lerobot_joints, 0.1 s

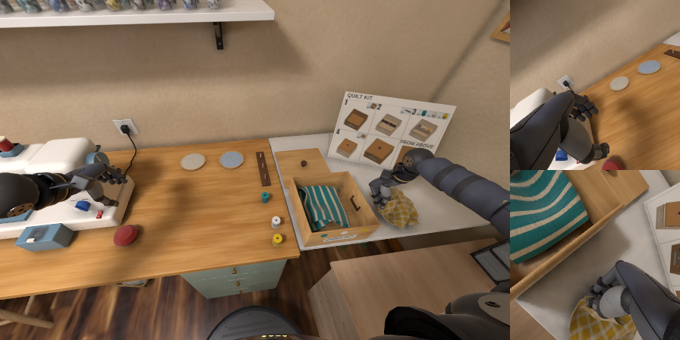R joints 34 69 -48 76 77 -69 -11, 443 -526 40, -50 -11 -86, 84 19 -51, 0, tips 15 38 125, 21 50 126, 3 48 126, -12 47 122, -27 49 110. L joints 52 85 -60 127 53 -49 55, 489 322 226, 14 -14 -98, -99 0 -14, 55, tips 15 -12 124, 21 -81 125, 4 -82 125, -13 -82 122, -28 -84 110. Torso joints 697. Base. Head -8 48. Camera 129 -11 657, 66 -9 -74, -14 -99 0
{"right_j1.pos": 34.4, "right_j2.pos": 69.0, "right_j3.pos": -47.7, "right_j4.pos": 75.6, "right_j5.pos": 77.1, "right_j6.pos": -68.9, "right_j7.pos": -11.4, "right_grip.pos": 0, "right_thumb_x.pos": 14.9, "right_thumb_y.pos": 38.0, "right_thumb_z.pos": 124.9, "right_index_x.pos": 21.2, "right_index_y.pos": 50.2, "right_index_z.pos": 125.6, "right_middle_x.pos": 2.8, "right_middle_y.pos": 47.8, "right_middle_z.pos": 125.9, "right_ring_x.pos": -12.5, "right_ring_y.pos": 47.1, "right_ring_z.pos": 121.5, "right_little_x.pos": -27.2, "right_little_y.pos": 49.4, "right_little_z.pos": 109.7, "left_j1.pos": 52.5, "left_j2.pos": 85.0, "left_j3.pos": -60.3, "left_j4.pos": 126.5, "left_j5.pos": 53.0, "left_j6.pos": -48.7, "left_j7.pos": 55.4, "left_grip.pos": 57, "left_thumb_x.pos": 14.8, "left_thumb_y.pos": -11.6, "left_thumb_z.pos": 124.1, "left_index_x.pos": 21.4, "left_index_y.pos": -81.1, "left_index_z.pos": 125.4, "left_middle_x.pos": 3.8, "left_middle_y.pos": -81.7, "left_middle_z.pos": 125.1, "left_ring_x.pos": -12.9, "left_ring_y.pos": -81.7, "left_ring_z.pos": 121.7, "left_little_x.pos": -27.8, "left_little_y.pos": -83.8, "left_little_z.pos": 109.6, "t1.pos": 697.1, "forward.pos": 0.0, "left.pos": 0.0, "turn_left.pos": 0.0, "pan.pos": -8.0, "tilt.pos": 47.9}

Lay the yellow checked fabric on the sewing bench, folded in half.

{"right_j1.pos": 32.4, "right_j2.pos": 74.7, "right_j3.pos": -45.0, "right_j4.pos": 81.6, "right_j5.pos": 79.7, "right_j6.pos": -65.9, "right_j7.pos": -4.2, "right_grip.pos": 0, "right_thumb_x.pos": 19.2, "right_thumb_y.pos": 73.4, "right_thumb_z.pos": 106.7, "right_index_x.pos": 18.7, "right_index_y.pos": 29.1, "right_index_z.pos": 115.6, "right_middle_x.pos": 5.5, "right_middle_y.pos": 37.7, "right_middle_z.pos": 119.5, "right_ring_x.pos": -12.5, "right_ring_y.pos": 47.1, "right_ring_z.pos": 121.5, "right_little_x.pos": -27.5, "right_little_y.pos": 49.8, "right_little_z.pos": 109.6, "left_j1.pos": 52.5, "left_j2.pos": 85.0, "left_j3.pos": -60.3, "left_j4.pos": 126.5, "left_j5.pos": 53.0, "left_j6.pos": -48.7, "left_j7.pos": 55.4, "left_grip.pos": 57, "left_thumb_x.pos": 15.0, "left_thumb_y.pos": -11.9, "left_thumb_z.pos": 124.0, "left_index_x.pos": 21.4, "left_index_y.pos": -80.4, "left_index_z.pos": 125.5, "left_middle_x.pos": 3.9, "left_middle_y.pos": -81.2, "left_middle_z.pos": 125.1, "left_ring_x.pos": -12.9, "left_ring_y.pos": -81.0, "left_ring_z.pos": 121.7, "left_little_x.pos": -27.7, "left_little_y.pos": -83.2, "left_little_z.pos": 109.6, "t1.pos": 697.2, "forward.pos": 0.0, "left.pos": 0.0, "turn_left.pos": 0.0, "pan.pos": -7.9, "tilt.pos": 47.9}
